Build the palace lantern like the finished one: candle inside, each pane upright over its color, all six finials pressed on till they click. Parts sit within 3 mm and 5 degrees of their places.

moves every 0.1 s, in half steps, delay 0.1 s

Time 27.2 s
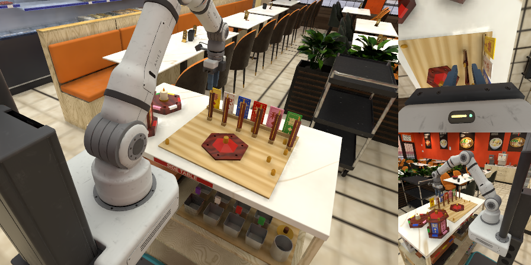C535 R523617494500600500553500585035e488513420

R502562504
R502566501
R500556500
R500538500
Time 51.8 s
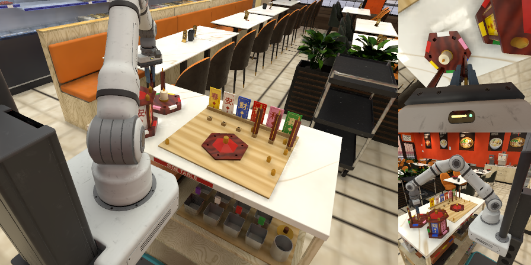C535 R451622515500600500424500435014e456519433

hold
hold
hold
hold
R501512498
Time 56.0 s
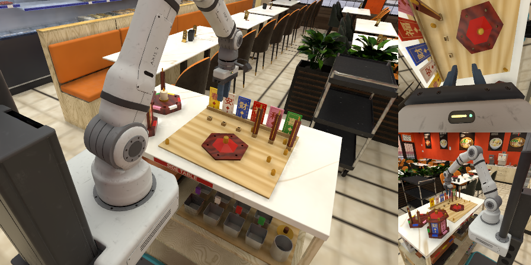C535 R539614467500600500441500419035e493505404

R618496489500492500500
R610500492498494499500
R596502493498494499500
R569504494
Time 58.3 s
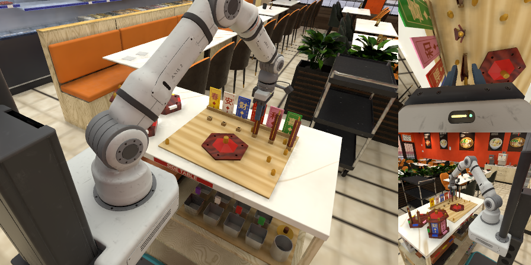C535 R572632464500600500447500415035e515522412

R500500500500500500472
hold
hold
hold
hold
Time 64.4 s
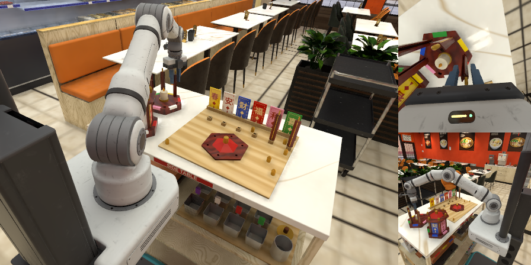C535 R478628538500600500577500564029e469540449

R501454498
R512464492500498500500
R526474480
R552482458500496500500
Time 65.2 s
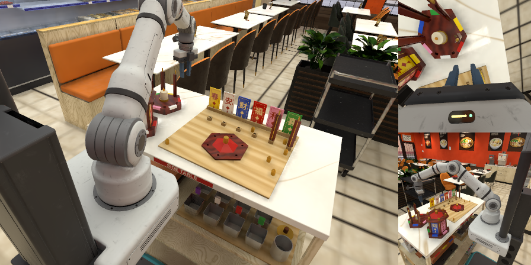C535 R497618523500600500573500568035e479525437

R598494424498492499500
R598494424498492499500
R598496424498492499500
R598494424500492500500
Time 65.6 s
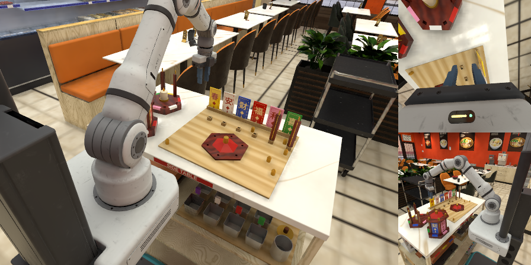C535 R518616507500600500569500573035e488518427

R598494424500492500500
R598494424498492499500
R598496424498492499500
R597496425498492499500
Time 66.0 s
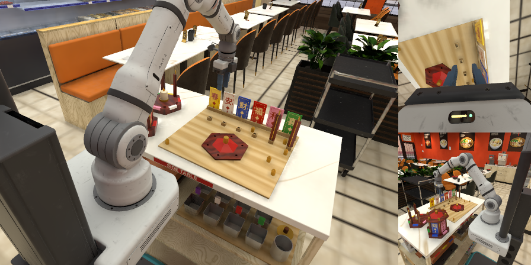C535 R539615491500600500564500577035e497515418

R598494424500492500500
R598494424500492500500
R598494424498492499500
R598496424498492499500
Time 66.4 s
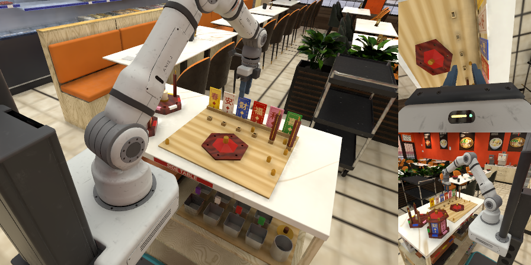C535 R561614474500600500559500581035e506515411

R595496427498492499500
R589498431500492500500
R579500439500494500500
R558504455498496499500
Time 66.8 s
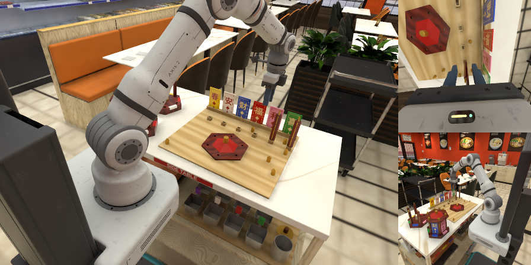C535 R581614459499600500554500584035e515518405

R535508472498496499500
R516506488
hold
hold
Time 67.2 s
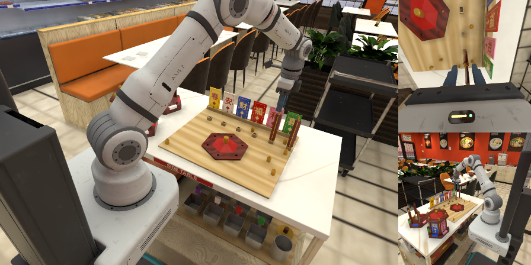C535 R587615454500600500552500585035e518519404

hold
hold
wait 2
R500522503
R502544504
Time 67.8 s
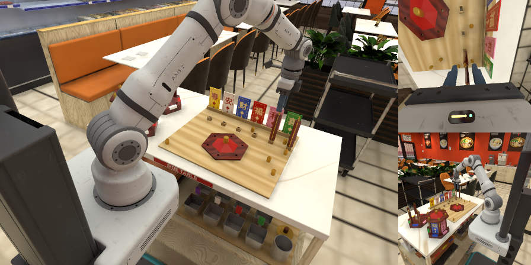C535 R587617454500600500553500585035e519520404

R503562505
R502564504
R499556502
R500538500
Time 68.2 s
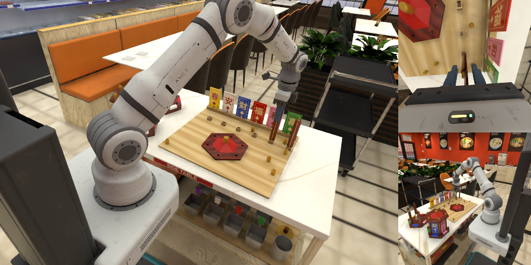C535 R588628455500600500553501585035e521524406

R500520500
hold
hold
hold
hold
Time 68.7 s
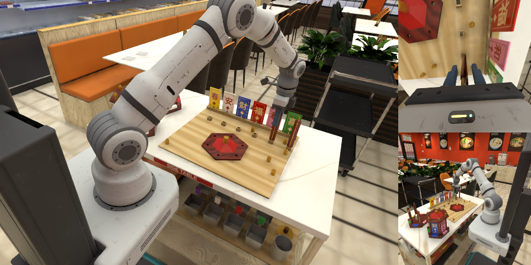C535 R588632455500600500553500585035e523526408

R500498500500500500472
hold
hold
hold
hold
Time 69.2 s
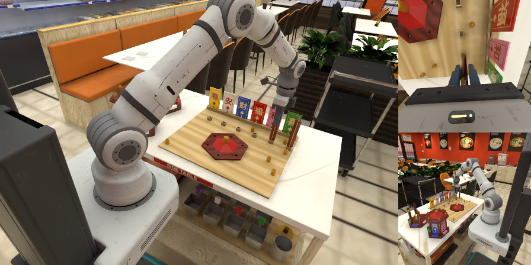C535 R588632455500600500553500585015e523526407

hold
hold
hold
R500482500
R498466499
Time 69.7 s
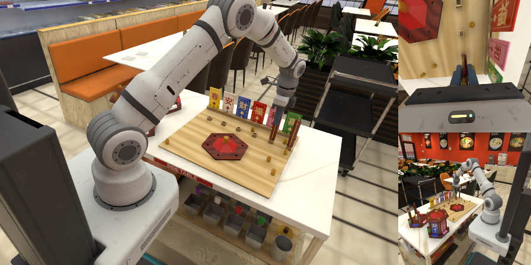C535 R588632455500600499553501585014e523526408

R497460500
R489466504501498498500
R466470515500494500500
R438472528500490500500
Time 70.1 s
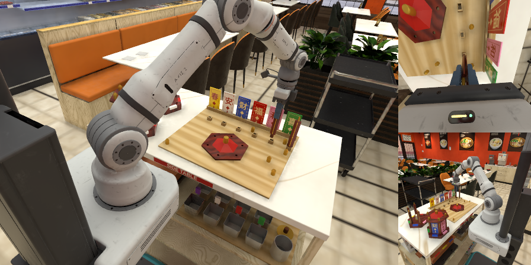C535 R585623456500600500551500586014e518521406

R412474540500486500500
R398476547500482500500
R393478547499480502500
R391480549500480503500
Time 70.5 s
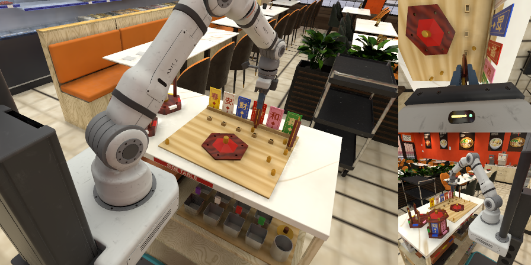C535 R564618465501600500540500592014e506513408

R393484550502482501500
R391486549500482500500
R391488549500480500500
R391490549502480501500
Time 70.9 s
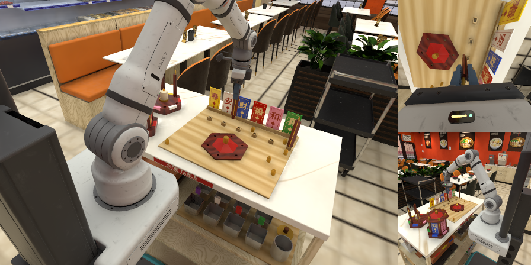C535 R543615475501600500528500596014e497510410

R391494549500482503500
R391494549499482502500
R392496552500482500500
R393500550502480501500
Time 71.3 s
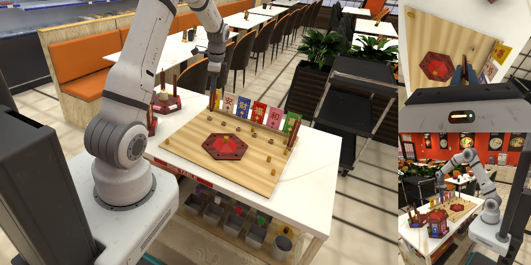C535 R517614487501600500513500599014e484507414

R391502549502480501500
R391504549502482501500
R390506550500482500500
R393508550500482500500
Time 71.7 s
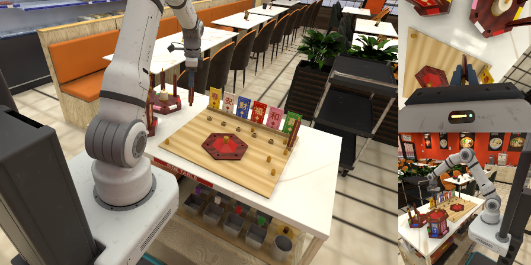C535 R493615497501600500498500600014e474508420

R396512547499482502500
R401516544500482503500
R419516538502486501500
R438516528502490501500
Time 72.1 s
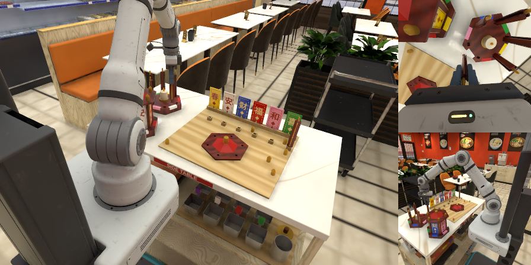C535 R474618506500600499487501599014e467512425

R464516517502494501500
R483518507500496500500
R496512502
hold
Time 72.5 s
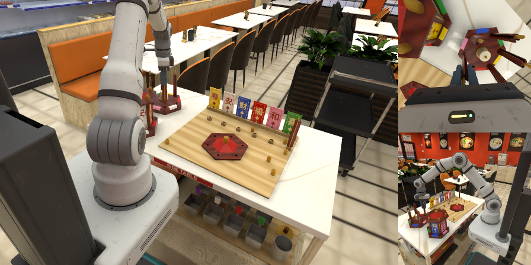C535 R468621509500600500482500598014e463515429

hold
hold
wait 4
R500512500
R499524502
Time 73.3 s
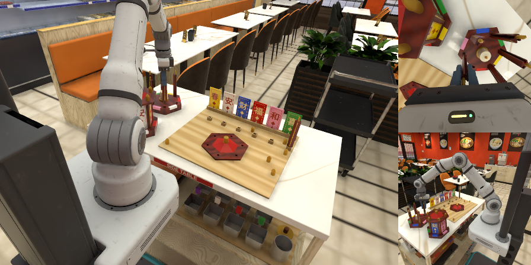C535 R468622509500600500482500598014e464515430

R499528502
R500524500
R500524497
R500524500
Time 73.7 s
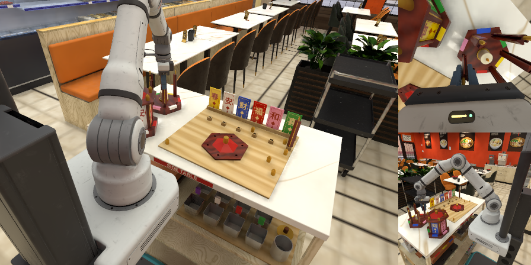C535 R468627509500600500482500598014e464518432

R500516500
hold
hold
R500500500500500500515
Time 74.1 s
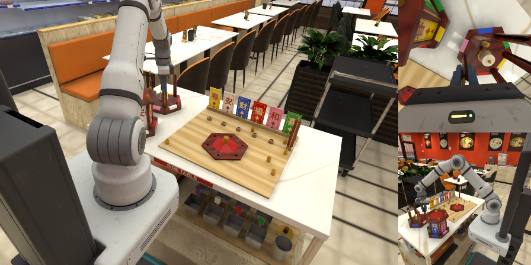C535 R468630509500600500482500598014e464518433

hold
hold
hold
hold
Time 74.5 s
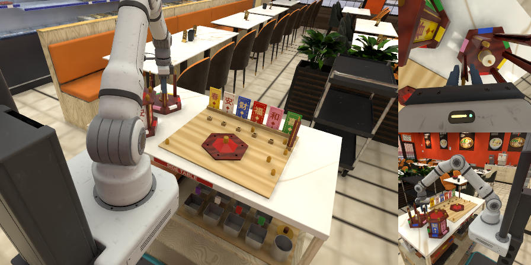C535 R468630509500600500482500598029e464518433

hold
hold
hold
hold
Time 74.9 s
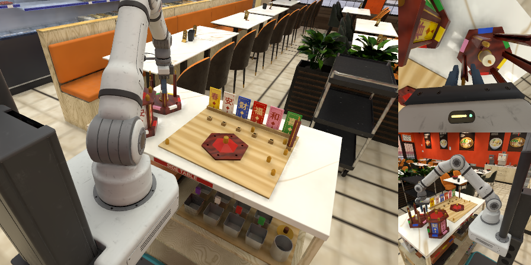C535 R468630509500600500482500598029e464518433

R500482500
R500462500
R501452498
R501450498500502500500
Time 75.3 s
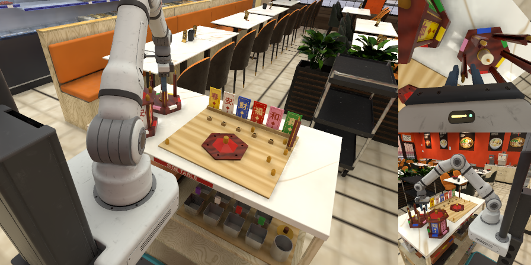C535 R468627509500600500482500598029e464517431

R508442497500506500500
R519436490500516500500
R544438477500536500500
R571450464500558500500
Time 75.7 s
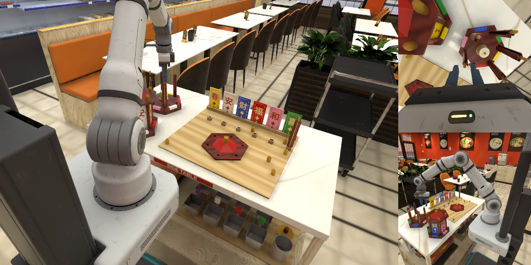C535 R471613508500600500491500600029e465511424

R591472457500572500500
R597488452500578500506
R597500452500580500500
R597504452500582500500
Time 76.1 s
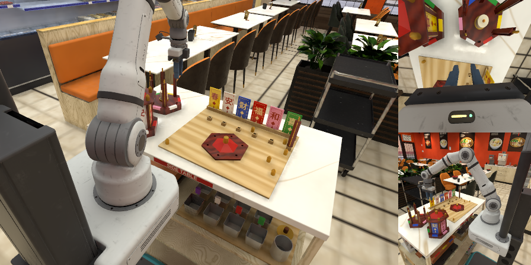C535 R487607500500600500537500593030e471507418

R600504452500582500500
R600504452500580500500
R599506450500580500500
R597506452500582500500
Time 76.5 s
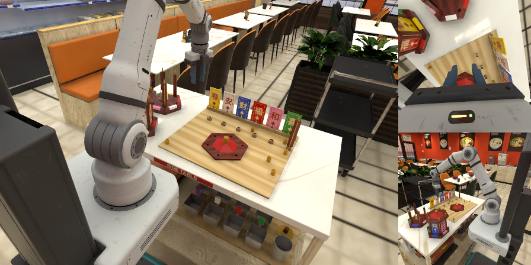C535 R511608488500600500588500548035e482505412

R597504452498582499500
R600504452498580499500
R600504452500580500500
R597506452500580500500
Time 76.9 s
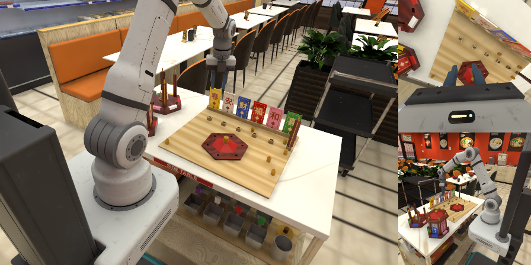C535 R533609478500600500599500489035e491506408

R597504452500580500500
R597504452500582500500
R600504452498582499500
R600506452498580499500
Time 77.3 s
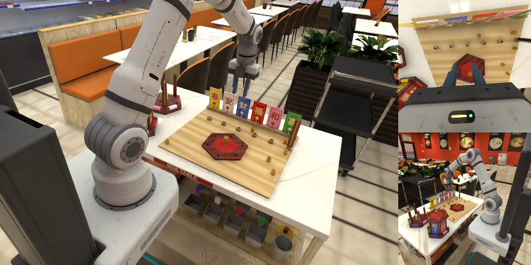C535 R551610469499600500580501440035e498508406

R597504452501580498500
R597504452501582498500
R599504451500582500500
R597506452500580500500
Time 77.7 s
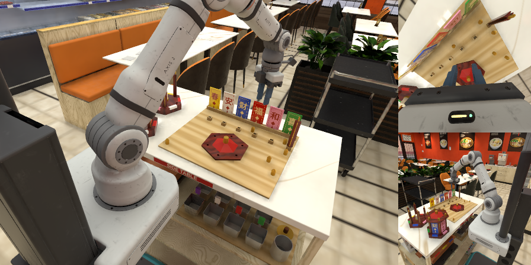C535 R576612457500600500524500403035e512514403

R595506455498576499500
R588506457498572499500
R574508464501562498500
R560508470501550498500
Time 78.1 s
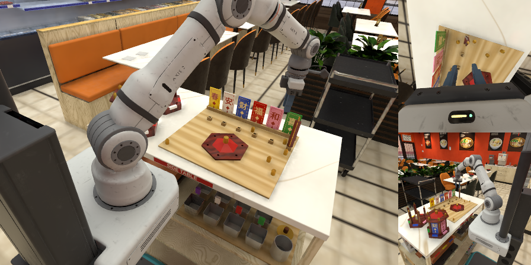C535 R595613448499600500469500405035e523522401

R541508480500534500500
R525510487500522500500
R512508492
hold
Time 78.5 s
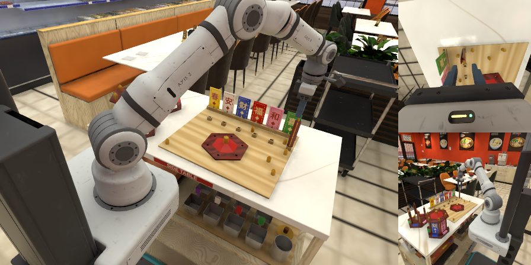C535 R603615444499600500448500415035e527526400

R500498500498500499500
hold
hold
hold
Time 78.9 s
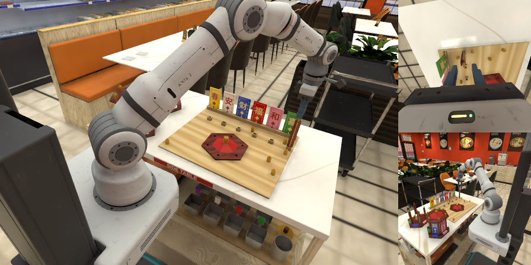C535 R604615444500600500447500415035e527526400

hold
hold
R500520503
R503544505
R505562504
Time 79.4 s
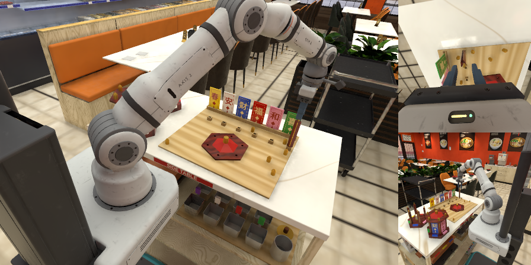C535 R604620444500600500447500415035e528527401

R503566503
R500554500
R500538500
R500520500
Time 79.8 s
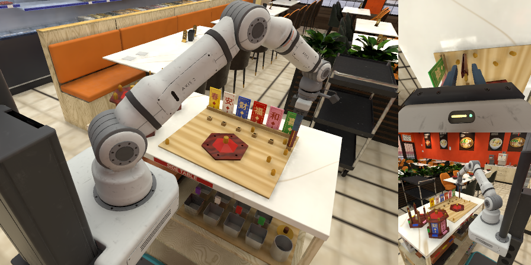C535 R604630445500600499447500415035e531531402

hold
hold
hold
hold
R501500498501500498472
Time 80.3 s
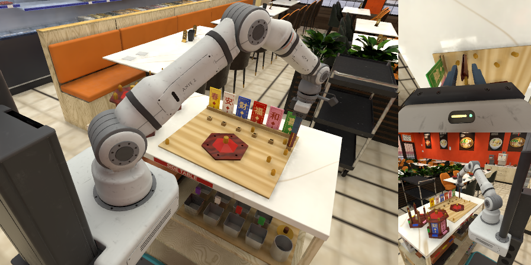C535 R604632445500600500447500415035e532532403

hold
hold
hold
hold
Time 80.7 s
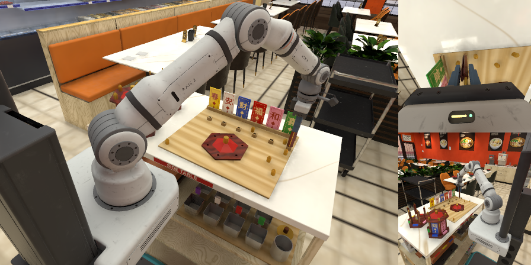C535 R604632444501600500447500415015e531532403

hold
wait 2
R499482502
R499464502
R495450503500498500500
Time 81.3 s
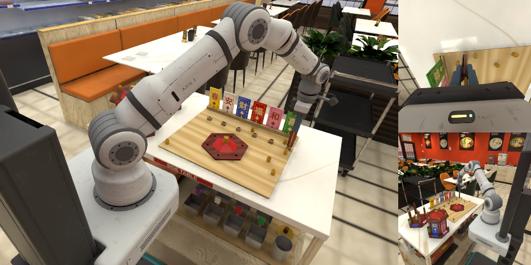C535 R604630444501600500447500415014e530531402

R486450507502494501500
R462454523500484500500
R433464540500474500500
R412476556500464500500
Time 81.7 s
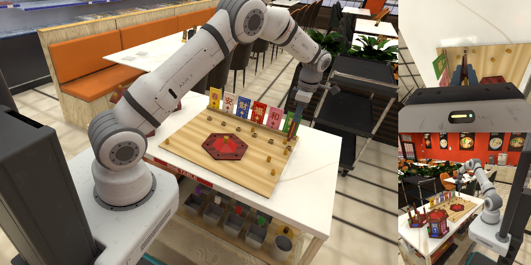C535 R601621447500600500452500412014e527526402

R402488561499460502500
R401498562499458502500
R398500562500458500500
R398500562502458501500
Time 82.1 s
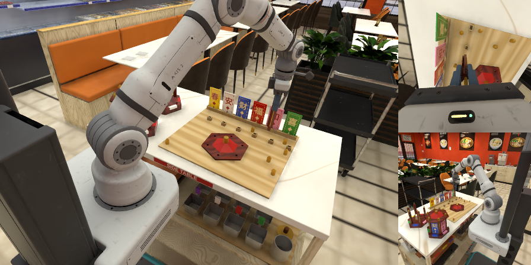C535 R578618461500600500483500401014e512517408

R398498562500458503500
R400500564500458500500
R398500562500458500500
R398498562500458500500
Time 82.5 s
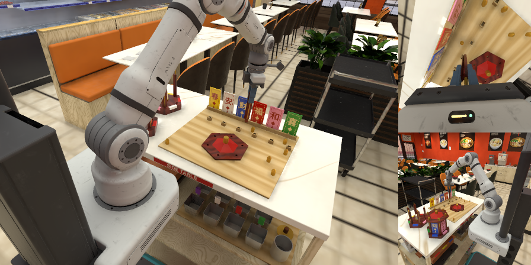C535 R556618475501600500515500401014e501514413

R399500561500458500500
R401502562502458501500
R398500562500460503500
R398498562499460502500
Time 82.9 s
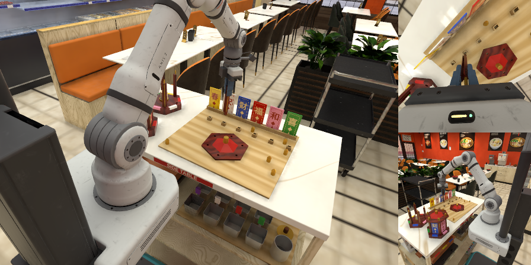C535 R534618488500600500545500411014e492513419

R398500562500458500500
R401500562500458500500
R401500562502458501500
R399500561502458501500
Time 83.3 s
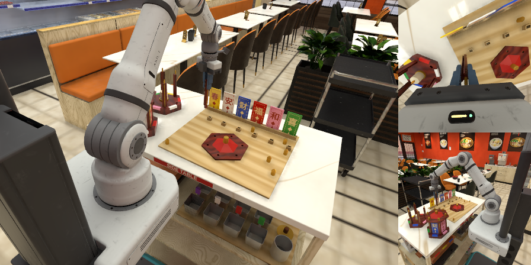C535 R512618501501600500570499429014e482515425

R399500561500458500500
R404500559500460500500
R413502554500464500500
R431506543502472501500
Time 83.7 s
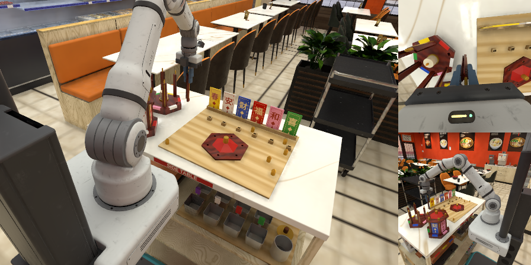C535 R491618514501600500588499453014e473520433

R450508530502480501500
R471512518500488500500
R485516508500494500500
R496512502
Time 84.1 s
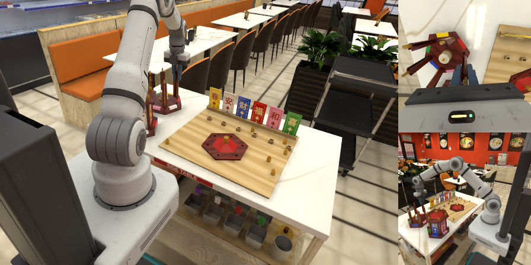C535 R481621520501600500594499466014e470523436

hold
hold
hold
R500500500
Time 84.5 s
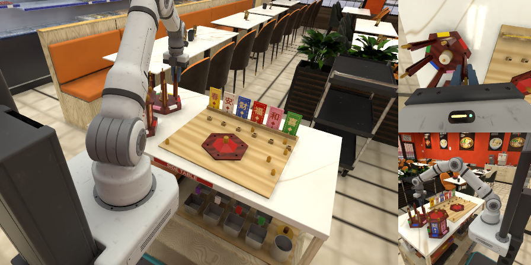C535 R481622520500600500594500466014e470523437

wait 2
R502512501
R500526503
R500530503
R500524500
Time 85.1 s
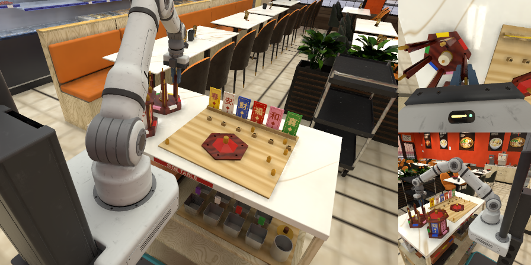C535 R481624521500600500594500466014e470524438

R501524498
R501524498
R500516500
R500506500
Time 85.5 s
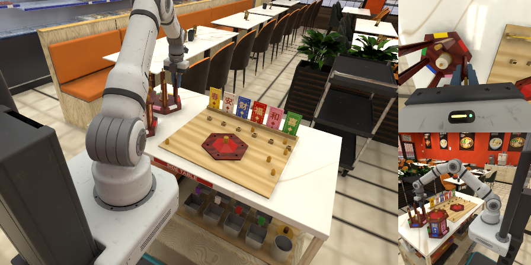C535 R481630521500600500594500466014e470526439

hold
hold
R500502500500500500515
hold
hold
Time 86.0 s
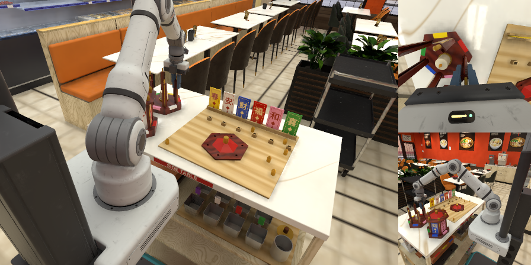C535 R481630521500600500594500466014e470527440

hold
hold
hold
hold
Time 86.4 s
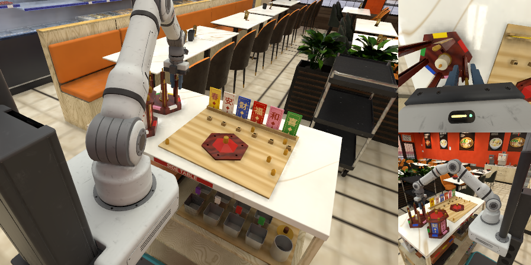C535 R481631521500600500594500466029e470527440

hold
hold
R500480500
R500462500
